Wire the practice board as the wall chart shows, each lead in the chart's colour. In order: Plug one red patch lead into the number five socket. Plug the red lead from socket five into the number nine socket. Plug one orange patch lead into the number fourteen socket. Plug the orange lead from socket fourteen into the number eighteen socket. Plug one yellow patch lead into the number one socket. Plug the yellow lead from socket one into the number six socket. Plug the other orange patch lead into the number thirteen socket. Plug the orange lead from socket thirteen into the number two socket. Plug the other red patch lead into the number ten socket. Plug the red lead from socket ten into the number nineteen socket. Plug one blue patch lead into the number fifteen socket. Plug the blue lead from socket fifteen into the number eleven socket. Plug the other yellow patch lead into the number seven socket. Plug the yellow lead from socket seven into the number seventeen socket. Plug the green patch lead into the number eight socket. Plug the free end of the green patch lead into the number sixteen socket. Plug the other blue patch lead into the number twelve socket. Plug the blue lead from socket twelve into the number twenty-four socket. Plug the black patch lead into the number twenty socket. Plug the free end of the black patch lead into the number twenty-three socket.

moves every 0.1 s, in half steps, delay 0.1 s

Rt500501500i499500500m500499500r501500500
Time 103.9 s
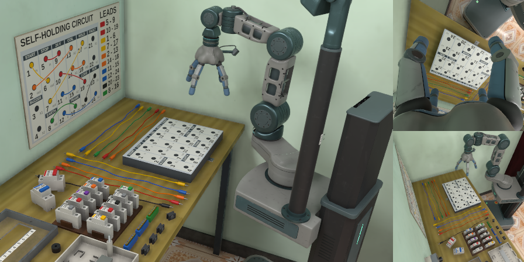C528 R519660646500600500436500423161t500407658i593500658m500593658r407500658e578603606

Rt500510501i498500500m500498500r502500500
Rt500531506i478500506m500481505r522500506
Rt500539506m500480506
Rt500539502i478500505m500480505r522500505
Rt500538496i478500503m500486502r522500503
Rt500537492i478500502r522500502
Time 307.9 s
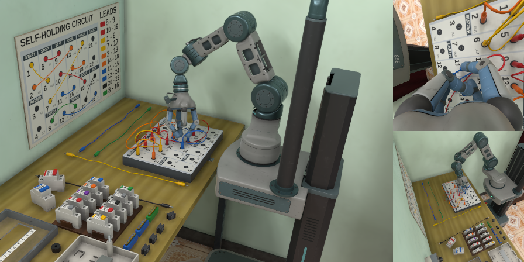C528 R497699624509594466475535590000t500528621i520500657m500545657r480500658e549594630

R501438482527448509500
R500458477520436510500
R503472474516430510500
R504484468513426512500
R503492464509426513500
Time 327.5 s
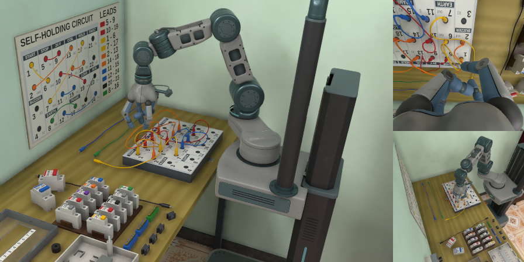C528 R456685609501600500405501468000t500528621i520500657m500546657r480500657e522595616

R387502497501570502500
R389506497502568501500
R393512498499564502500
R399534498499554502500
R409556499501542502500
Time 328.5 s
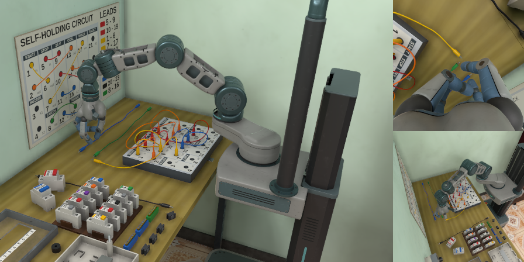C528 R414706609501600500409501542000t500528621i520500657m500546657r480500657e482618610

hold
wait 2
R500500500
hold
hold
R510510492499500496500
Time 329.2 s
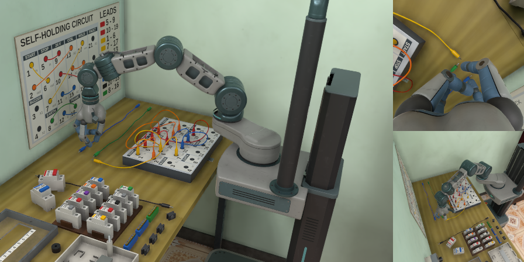C528 R414707609500600500409500542000t500528621i520500657m500546657r480500657e482618610

R523520483498500493500e502510501
R533530476495498488500
R538536475495498488500
R528540481496500491500
R515540490497500495500
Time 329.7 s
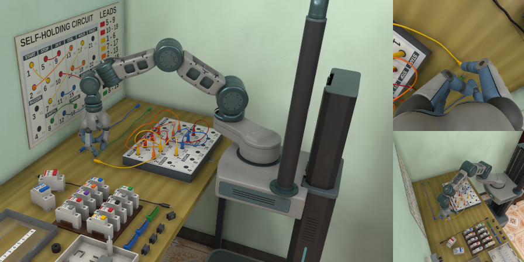C528 R422715603509600497409509541000t500528621i520500657m500546657r480500657e482621609

R504534499
R502530501
R500524500
R500518500
R500512500
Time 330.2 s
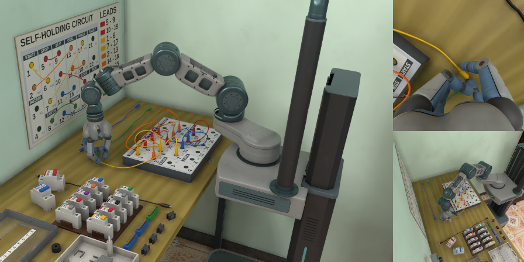C528 R422723603509599496409510541000t500528621i520500657m500546657r480500657e480624609

R500508500m500499500
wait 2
Rm500500501
hold
Ri492500500r508500500
Ri487500497m500495501r512500497
Ri487500496m500492500r513500496
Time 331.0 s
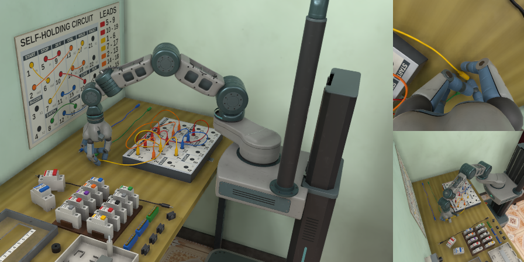C528 R422723603509600496409509541000t500528621i517500658m500545658r483500658e480624609

Ri487500494m500489499r513500494
Ri484500492m500488499r515500493
Ri484500491m500488498r515500492
Rm500487497
Rm500488496
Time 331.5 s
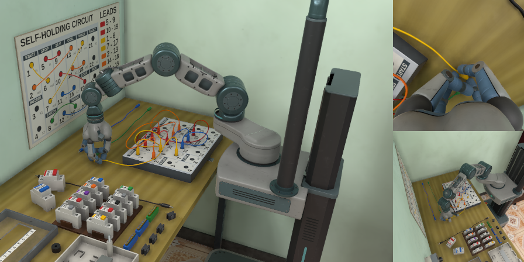C528 R422723603508600496409509541000t500528621i510500656m500542659r489500656e480624609

Rm500490496
Rm500491496
hold
hold
R502486501
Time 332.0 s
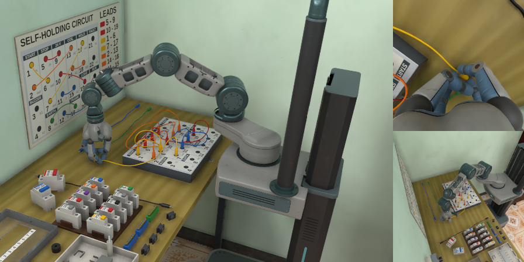C528 R422723603509600496409510541000t500528621i510500656m500542657r489500656e480624609

R505464503
R511434511499502502500m500501501
R518410519501504502500m500509504
R524394527501508502500m500512504
R531390533501508502500m500512503
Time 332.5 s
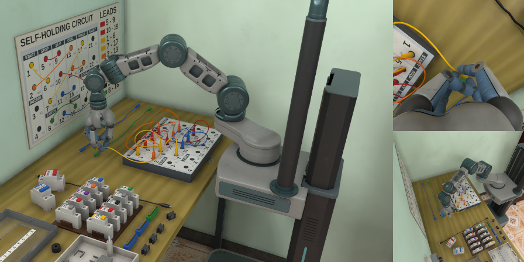C528 R425705606507600496410508544000t500528621i510500656m500543659r489500656e488613611

R540404544502510501500m500502500
R550424555502510501500m500496499e565462530
R563454568502512501500
R574476580501512502500
R580492588501512502500
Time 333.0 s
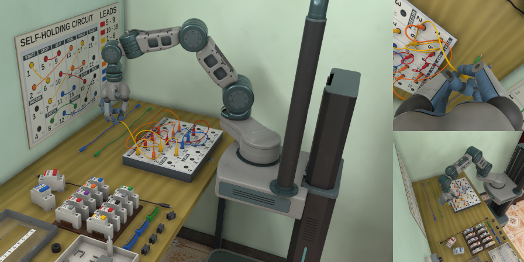C528 R440688622504600498415505553000t500528621i510500656m500543658r489500656e506602620

R582498590502514501500
R583500592502514501500
R583500592501514502500
R584500590501514502500
R582500590502512501500
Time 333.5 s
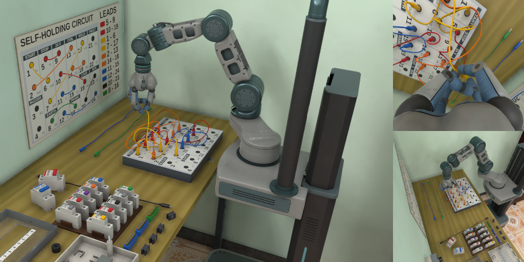C528 R462688647501600498422502563000t500528621i510500656m500542658r489500656e526596629

R575506582502512501500
R565512573502512501500e547500525
R548516552502508501500
R529516532502506501500
R511512513
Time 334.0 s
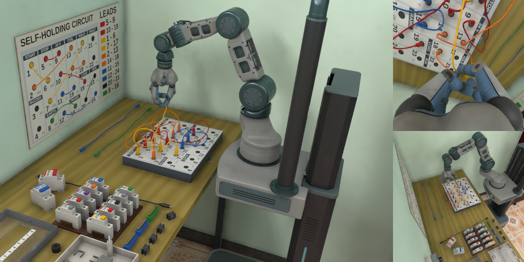C528 R477691663500600500428500569000t500528621i510500656m500542658r489500656e536596634

hold
hold
hold
hold
R503498497489500489500
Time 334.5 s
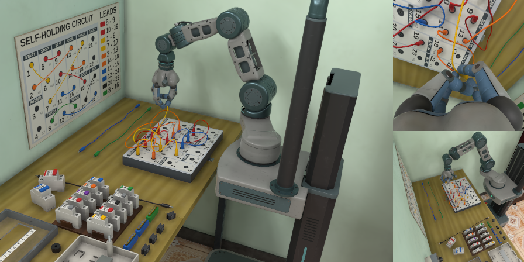C528 R477692664500600500428500570000t500528621i510500656m500542658r489500656e536596634

R506500493476500475500
R506502491462500463500
R509504490456500455500
R510504492465500462500
R507506496474500472500
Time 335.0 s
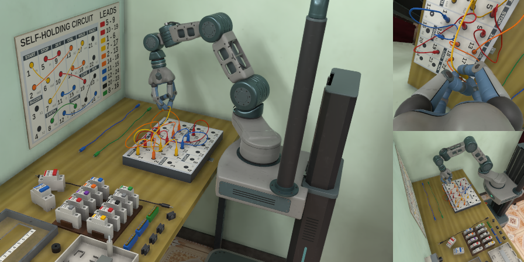C528 R480692661530591471435541564000t500528621i510500656m500542658r489500656e517605646

R508504494479500478500
R505506495480500480500
R504524493484500483500
R508548492489500489500
R509560498495500495500
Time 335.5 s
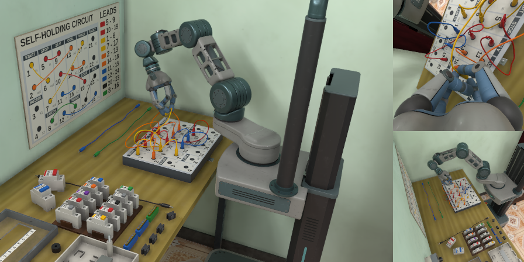C528 R482697658543579457443561555000t500528621i510500656m500542658r489500656e503613650

R506556500
R501542498
R498530499
R498520501
R497512503
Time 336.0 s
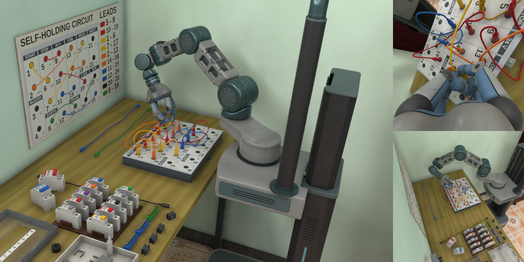C528 R483707659544579457444562555000t500528621i510500656m500542658r489500656e504620654

R497506503
R495504505
R494502507
R492502506m500499499
R492500506499500498500m500499499
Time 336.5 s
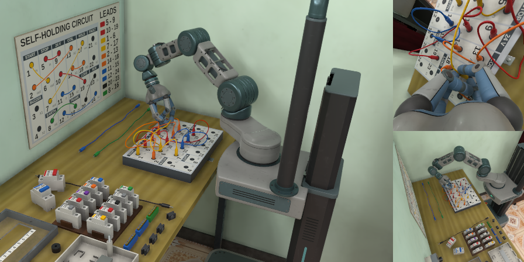C528 R481709660544579457444561555000t500528621i510500656m500541658r489500656e503621655

R492496506495500495500
R488498513492498490500
R486498515490498489500
R489498510490500489500
R490498508492500492500
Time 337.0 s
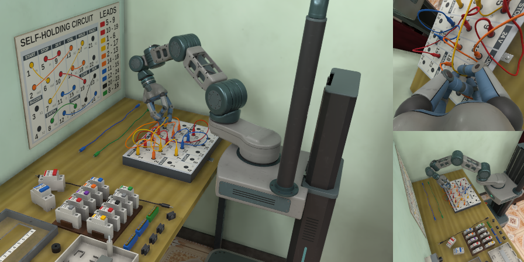C528 R479707662550572452448569550000t500528621i510500656m500541657r489500656e493628651

R489498511499500498500
R487500509507500504500
R492502508514498510500
R497502505515498514500
R499502502514500518500e547484541
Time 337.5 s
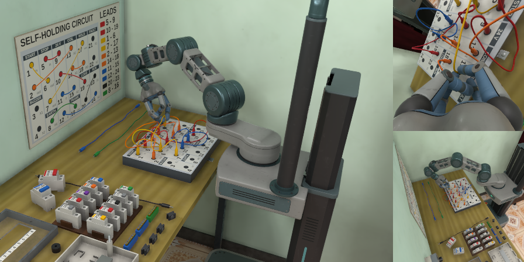C528 R477707664547577457445564554000t500528621i510500656m500541657r489500656e495627653

R501502498514502518500
R503502497514502518500
R507504496514502518500
R508508494516502519500
R504512493510502515500
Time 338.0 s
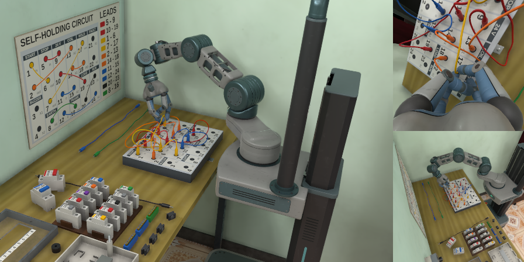C528 R477707665534589469436545562000t500528621i509500656m500541657r489500656e510630660

R504518493
R501518496499502502500
R501518498
R501518498
hold
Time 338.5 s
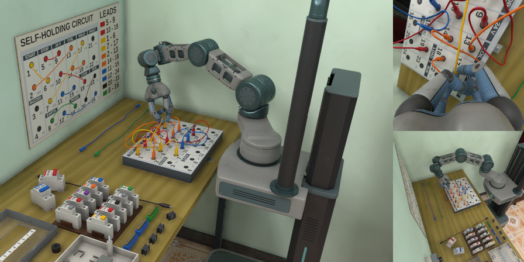C528 R477709664530591471435542563000t500528621i509500655m500541657r489500656e513633660

hold
hold
R500502500
R500496500
R500496500
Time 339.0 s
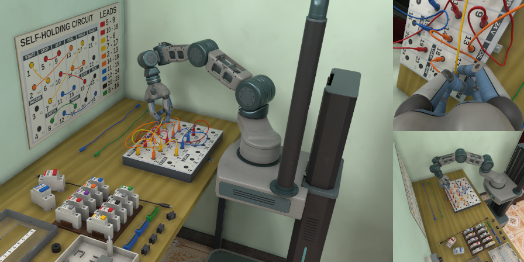C528 R477710664530591471435542563000t500528621i509500656m500541657r489500656e513633660

R500496500
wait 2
Ri508500500m500505500r492500500
hold
Ri508500500m500504500r492500500
Ri509500500r491500500
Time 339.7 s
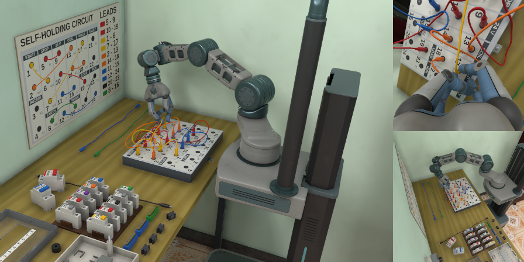C528 R477709664530591471435542563000t500528621i516500656m500545657r483500656e513632660

Ri506500501r496500501
Ri503500501r499500501
Ri500500502
hold
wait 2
R500482500505500505500
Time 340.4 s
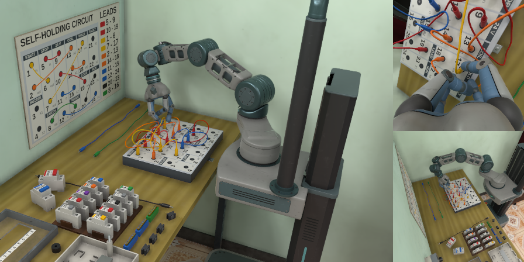C528 R477709664530591471435542563000t500528621i520500658m500545657r480500657e513632660

R501460498511498511500
R503430495518494519500e558466470
R498412491522486525500e568460456
R488414482521470528500e556472453
R476430473518452527500e537492454
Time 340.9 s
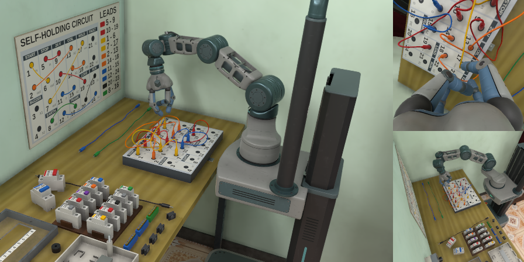C528 R477694663517598486425522563000t500528621i520500658m500545657r480500657e526625652

R458456462512440524500
R448476453509432521500
R437492448505428514500e475522469
R431500447502428509500e464518472
R430500444501426504500e446510477
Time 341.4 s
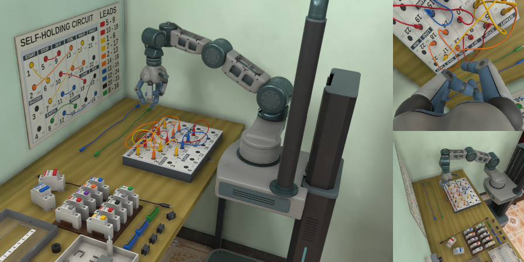C528 R463685652502600500401502510000t500528621i520500658m500545657r480500657e523628643

R428502444499426502500e435504481
R428502444500426500500e436502477
R428500444500426500500e428502477
R426498443500426500500e422502475
R419504439500428500500e426504466
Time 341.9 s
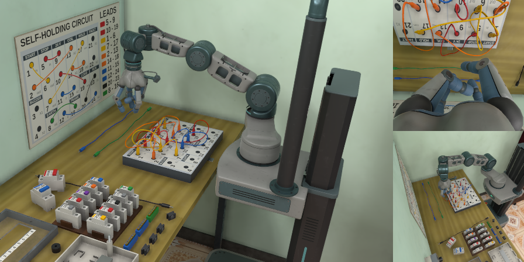C528 R444685637500600500417500445000t500528621i520500658m500545657r480500657e504629637

R414502434499432502500e423506461
R413510429501440502500
R412530433501454502500
R421554440502466501500
R438572453501480502500
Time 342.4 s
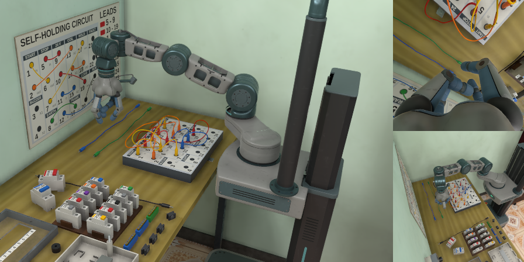C528 R422690620501600500457500410000t500528621i520500658m500545657r480500657e482635625

R453584465499490502500
R472572480499496502500
R486550490
R496524499
R500508500
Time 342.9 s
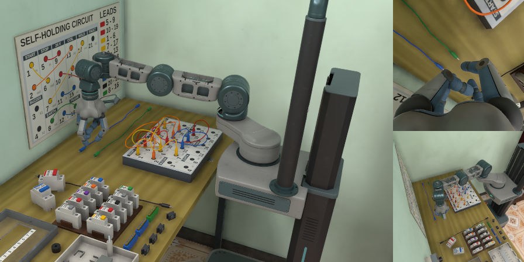C528 R413706613501600500465500406000t500528621i520500658m500545657r480500657e476650622

hold
hold
hold
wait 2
R498500499
R496498493496500499500
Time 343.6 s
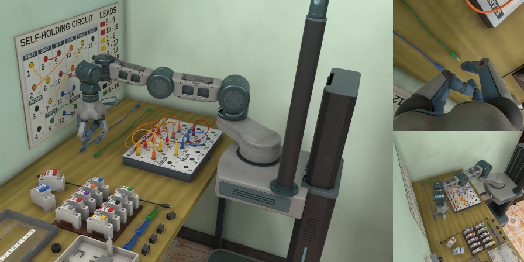C528 R413707613500600500464500407000t500528621i520500658m500545657r480500657e476651622

R490496483493500496500
R486494476491500496500e493466488
R481494472488500497500e495458486
R480492474488502499500e496448484
R478492475488502499500e493444481
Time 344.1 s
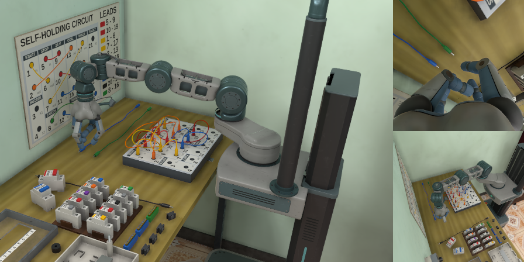C528 R409706607503600491464493407000t500528621i520500658m500545657r480500657e474641619

R479494478491502502500e495442478
R485496488495502503500e504442478
R494500500499502504500e508438477
R499504512505502505500e512440476
R507506519509500504500e515444475
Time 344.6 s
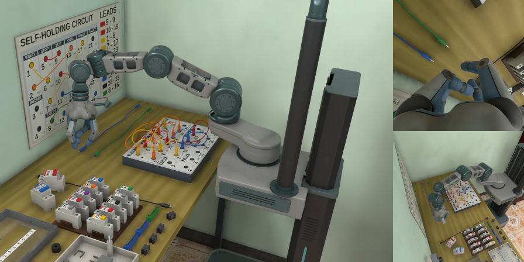C528 R406706605501599487462488408000t500528621i520500658m500545657r480500657e474625613

R518504525514500504500e517446474
R526504528514498502500e517452476
R526504526514498502500e516462479
R523504523513498499500e513472483
R516502517511498499500e510482486
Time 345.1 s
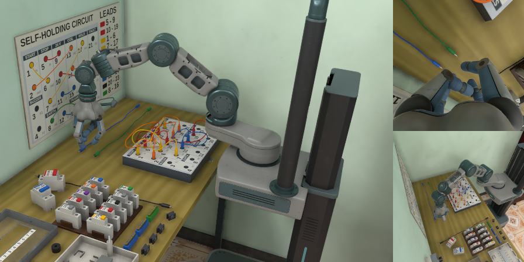C528 R411707612500600497464498407000t500528621i520500658m500545657r480500657e478614608

R508500508
hold
hold
hold
R502500499
hold
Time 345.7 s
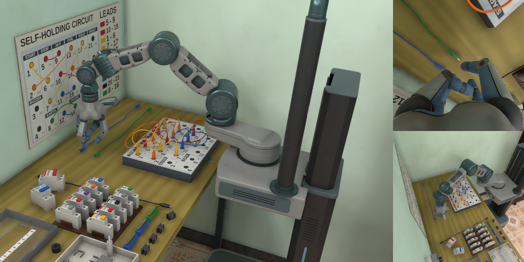C528 R412707613500600500464500407000t500528621i520500658m500545657r480500657e479613607

R502500501
hold
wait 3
R504512509502500501500
R507524520506498500500
R513538530509498496500
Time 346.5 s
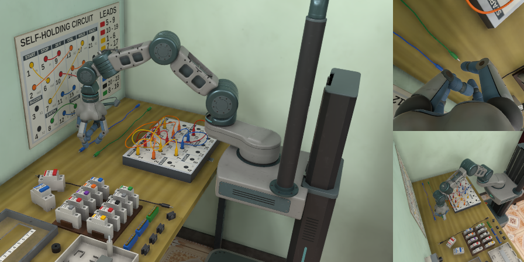C528 R413709614500600501464501407000t500528621i520500658m500545657r480500657e478614607

R514542535509500496500
R512540532509500496500
R509532527509500498500
R505528514
R503528505
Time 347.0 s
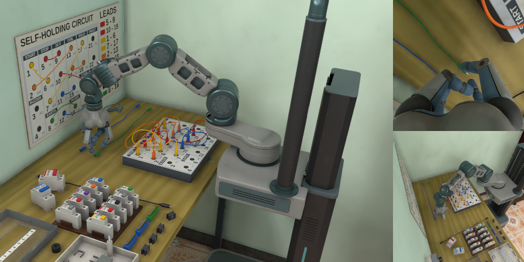C528 R416718622503600509465509407000t500528621i520500658m500545657r480500657e476618608

R500524500
R500518500
R500512500
hold
R500504500
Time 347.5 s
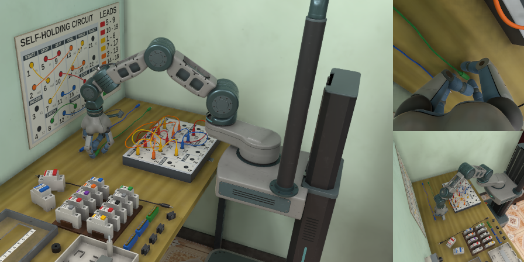C528 R416723622503600509465509407000t500528621i520500658m500545657r480500657e475620608

Rm500499501
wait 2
Ri487500497m500498501r512500498
Rm500493500
Ri487500496m500490500r512500497
Ri488500495m500488499r511500496
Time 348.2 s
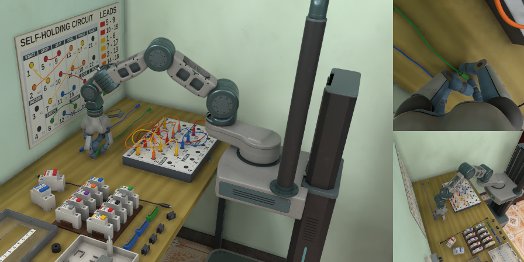C528 R416723622502600509465509407000t500528621i511500656m500543658r488500656e475620608

Ri485500492m500488498r515500492
Rm500488497
Ri486500493m500488496
Rm500489496
Rm500490496
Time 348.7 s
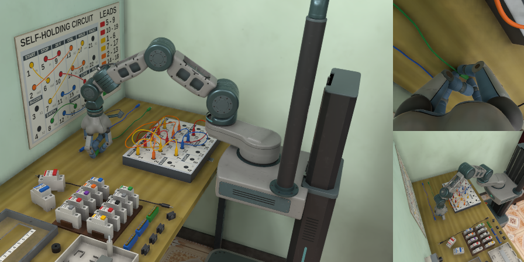C528 R416723622502600508465509407000t500528621i510500656m500542658r489500656e475620608

hold
hold
R502486499
R505466497
R511434490500500500500m500502501
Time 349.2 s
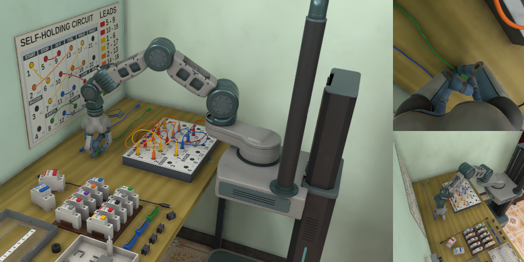C528 R416721622503600509465509407000t500528621i510500656m500537656r489500656e476618608

R519408482498500499500m500510504
R526392474m500514504
R532390467498500499500m500512503
R542404457496500499500m500501500
R554424446m500496499
